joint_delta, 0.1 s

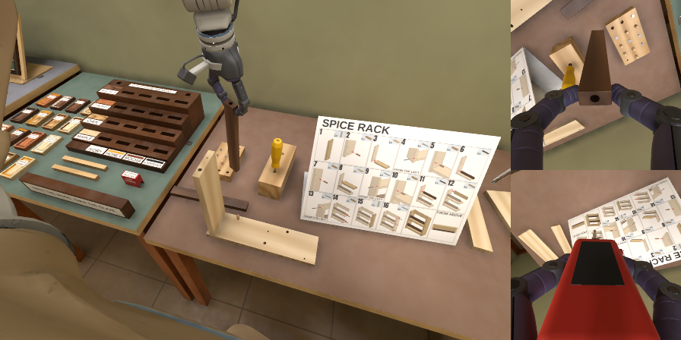R joints 149 5 -126 80 -67 48 78, 449 -147 468, 25 0 -97, 10 99 3, 34, tips 0 -26 145, 0 25 146. L joints 131 36 -123 96 -74 20 41, 462 329 333, 21 4 -98, 24 97 9, 22, tips 0 19 145, 0 -20 146. Torso joints 555. Base. Camera 87 42 643, 57 35 -74, 52 -86 0

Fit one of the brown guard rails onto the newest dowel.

R502498499497499504497485t500540480i500448465 L507504516555492512632486t500464479i500552460 T499 B500500500
